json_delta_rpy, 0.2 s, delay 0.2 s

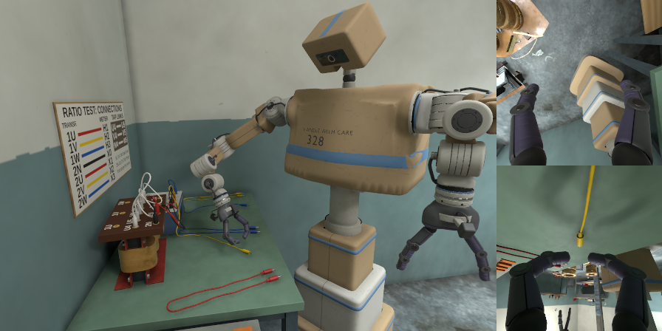R 278 -239 44, -9 54 -84, -99 -16 0, 25, tips 0 -21 130, 0 20 130. L 251 331 182, 0 0 -100, 47 -88 0, 126, tips 0 75 146, 0 -74 147. Base. Camera 880 400 531, -69 -69 -23, -70 71 -3

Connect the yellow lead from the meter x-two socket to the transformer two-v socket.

{"right": {"position": {"x": -1.3, "y": 5.0, "z": -13.6}, "rotation": {"roll": 0.1, "pitch": 0.2, "yaw": 0.5}}}
